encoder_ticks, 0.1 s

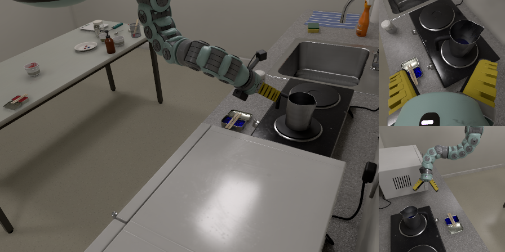R joints 63 0 2 24 -129 30 -86, 526 -164 237, 69 29 -67, 41 -91 4, 87. Torso joints 1001. Camera 124 -983 762, 16 80 -58, 97 -24 -8
2770,2050,2065,2318,580,2392,1072,87,1001

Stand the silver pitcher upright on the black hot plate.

done
